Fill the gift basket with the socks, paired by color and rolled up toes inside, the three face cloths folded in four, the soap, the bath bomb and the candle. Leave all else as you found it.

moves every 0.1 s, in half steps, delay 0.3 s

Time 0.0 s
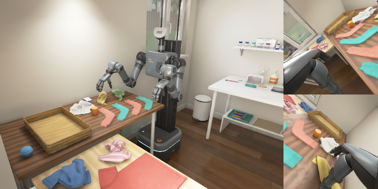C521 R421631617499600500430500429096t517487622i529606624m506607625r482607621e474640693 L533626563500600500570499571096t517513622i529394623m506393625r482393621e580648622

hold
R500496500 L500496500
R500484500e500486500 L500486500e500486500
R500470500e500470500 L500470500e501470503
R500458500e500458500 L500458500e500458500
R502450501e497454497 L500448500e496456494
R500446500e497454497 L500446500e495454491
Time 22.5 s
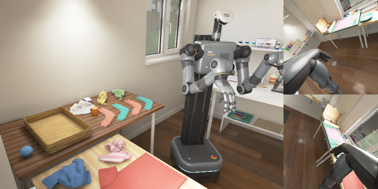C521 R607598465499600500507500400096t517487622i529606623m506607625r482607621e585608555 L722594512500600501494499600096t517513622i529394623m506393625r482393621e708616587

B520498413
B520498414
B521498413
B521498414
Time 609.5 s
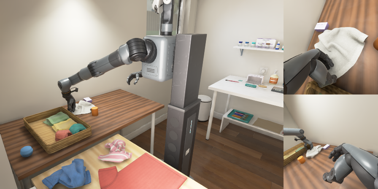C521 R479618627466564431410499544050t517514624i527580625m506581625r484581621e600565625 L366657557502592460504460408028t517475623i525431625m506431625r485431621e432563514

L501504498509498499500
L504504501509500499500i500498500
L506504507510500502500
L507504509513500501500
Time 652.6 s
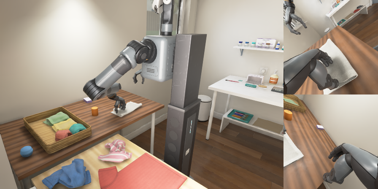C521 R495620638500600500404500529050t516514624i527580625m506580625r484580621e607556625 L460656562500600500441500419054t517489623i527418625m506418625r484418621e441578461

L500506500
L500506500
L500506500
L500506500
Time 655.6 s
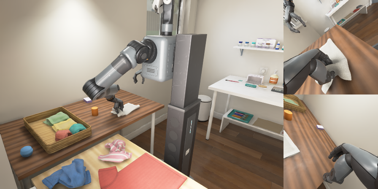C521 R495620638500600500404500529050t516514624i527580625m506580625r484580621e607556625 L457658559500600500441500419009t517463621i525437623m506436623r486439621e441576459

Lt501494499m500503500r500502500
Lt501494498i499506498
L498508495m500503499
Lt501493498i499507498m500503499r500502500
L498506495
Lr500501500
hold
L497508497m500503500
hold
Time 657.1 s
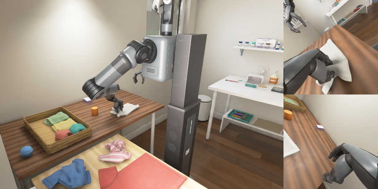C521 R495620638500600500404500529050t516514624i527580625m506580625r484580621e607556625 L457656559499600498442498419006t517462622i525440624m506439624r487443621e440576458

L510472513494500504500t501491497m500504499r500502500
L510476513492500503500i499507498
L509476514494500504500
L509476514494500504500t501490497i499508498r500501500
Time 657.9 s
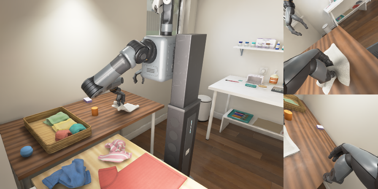C521 R495620638500600500404500529050t516514624i527580625m506580625r484580621e607556625 L460644563494599490443488419004t517462622i525441625m506440624r487445621e438576463

L522490532486500509500r500501500
L524500531487500510500
L522512530488500508500m500504499
L522516530488500508500
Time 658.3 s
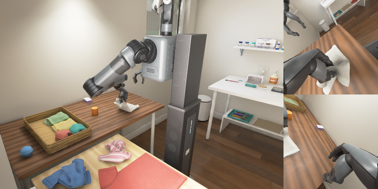C521 R495620638500600500404500529050t516514624i527580625m506580625r484580621e607556625 L464641569487597482444477420004t517462623i525442624m506441624r487446621e437578472

L521516530487500510500
L518522524487500510500
L515528521488500508500
L514530519489500506500
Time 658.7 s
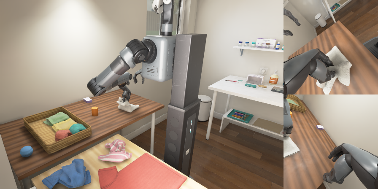C521 R495620638500600500404500529050t516514624i527580625m506580625r484580621e607556625 L469644576480594471447465423004t517462623i524442624m506442624r487447621e439582488

L512528518491500507500
L508524512493500506500
L506518507495500502500
L503510503497500501500
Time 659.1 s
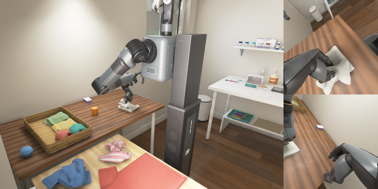C521 R495620638500600500404500529050t516514624i527580625m506580625r484580621e607556625 L472649580475590464449456426004t517462623i524442624m506442624r487447621e441584496

L500504500
hold
hold
L502500501503500499500
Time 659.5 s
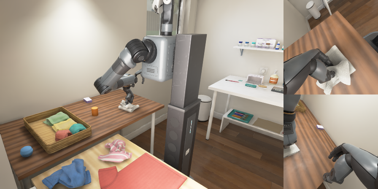C521 R495620638500600500404500529050t516514624i527580625m506580625r484580621e607556625 L473652581473588461450452428004t517462623i524442624m506442624r487447621e443585501

L503500503506502496500t501490497i500506498m500502499r500499500
L503500503506502496500t501498499i500501499m500499499r500495500
L501500503506500496500t500504500i500497500m500497500r499493500
L501500503506500496500t500510501i501492501m500492501r499492500
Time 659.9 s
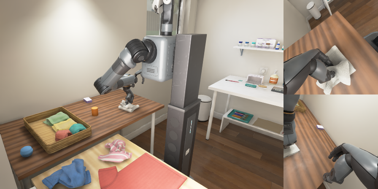C521 R495620638500600500404500529050t516514624i527580625m506580625r484580621e607556625 L473652581473589462449454427004t517462623i524442624m506442624r487447621e443585500

L503500503506500496500t500507501i500495501m500496501
L503498503506500496500t500510501i501492500m500493500r499492500
L501498503509500495500t500503500i500498500m500499500r500496500
L502496501511500494500t500506500i501494500m500494500r499492500
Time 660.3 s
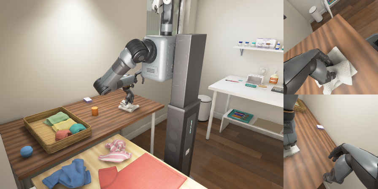C521 R495620638500600500404500529050t516514624i527580625m506580625r484580621e607556625 L474652582476591466447459426015t517468623i525437625m506437625r486439621e443586498

L502492501513500490500t500501500i500499500m500498500r500498500
L500490500515500489500t500506500i501494500m500493500r499493500
L502490501515500489500t500501500i500499500m500499500r500499500
L500492500515500489500t500507500i501494500m500494500r499494500
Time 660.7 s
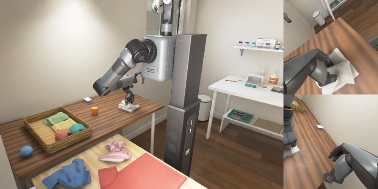C521 R495620638500600500404500529050t516514624i527580625m506580625r484580621e607556625 L474652583481595474445468423028t517475624i526431625m506431625r485431621e443586494

L499490502515500489500t500502500i500499500m500499500r500499500
L497486497517500490500t500507500i501493500m500493500r499493500
L498482495518500488500t500501500i500499500m500499500r500499500
L497482492518500488500t500506500i501494500m500494500r499494500
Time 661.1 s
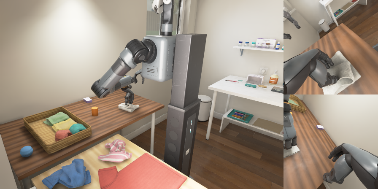C521 R495620638500600500404500529050t516514624i527580625m506580625r484580621e607556625 L475650584489598484443480420036t517479624i526427625m506427625r485427621e443586489

L494480493519500486500t500502500i500499500m500499500r500499500
L496480494519500486500t500507500i501493500m500493500r499493500
L495482496518500488500t500507500i501493500m500493500r499493500
L497488497511500494500
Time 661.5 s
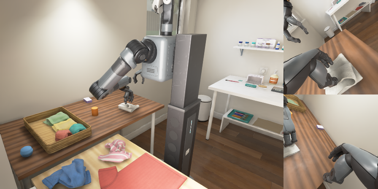C521 R495620638500600500404500529050t516514624i527580625m506580625r484580621e607556625 L474646583498600497442496418045t517484624i526422625m506422625r485422621e442585481

L499496497
hold
hold
hold
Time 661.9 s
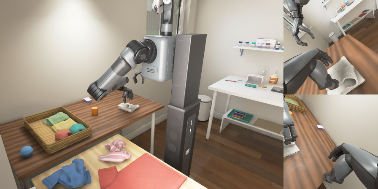C521 R495620638500600500404500529050t516514624i527580625m506580625r484580621e607556625 L474643582505600508443509419059t516491624i527415625m506415625r484415621e442584474

hold
L494502489503500497500t500499500i500501500m500501500r500501500
L489506479507500494500t500498500i500502500m500503500r500503500
L487508473509502493500t500495500m500501500
L487508473509502493500t500498500i500502500m500502500
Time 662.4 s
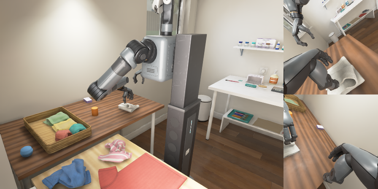C521 R495620638500600500404500529050t516514624i527580625m506580625r484580621e607556625 L474643582505600508443510419060t516491624i527415625m506415625r484415621e442584473

L484508474509500493500t500497500r500502500
L486508475507500494500t501493500i500504500m500503500r500502500
L489508474507500494500t501500500i500501500m500501500r500502500
L488506476509500495500t500495500i500504500m500503500
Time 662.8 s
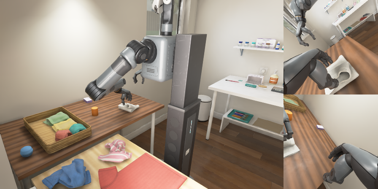C521 R495620638500600500404500529050t516514624i527580625m506580625r484580621e607556625 L471645577510598514443517420054t517488624i527417625m506417625r484417621e441581467

L491504486t500502500i500501500m500501500
L498502495501500498500
L500500500
hold
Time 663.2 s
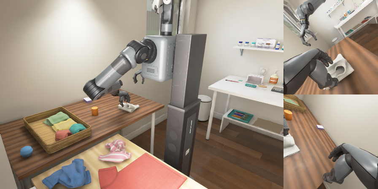C521 R495620638500600500404500529050t516514624i527580625m506580625r484580621e607556625 L469646572514597520444524421048t517484624i527420625m506419625r484419621e441578461

L500500500503500499500t500503500i500497500m500498500r500498500
L504502500509500495500t500504500i500496500m500497500r500497500
L511504500514500491500t500503500i500498500m500498500r500498500
L513504501515500489500t500505500i500495500m500495500r500495500
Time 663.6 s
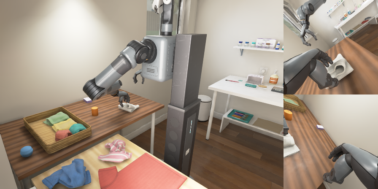C521 R495620638500600500404500529050t516514624i527580625m506580625r484580621e607556625 L469646572515597520444525421049t517486624i527420625m506420625r484419621e441577461

L513506501515500489500t500502500i500498500m500498500r500498500
L513506501518500488500t500507500i501493500m500493500r499493500
L513506501518500488500t500503500i500498500m500498500r500498500
L513504505t500506500i500495500m500495500r500495500
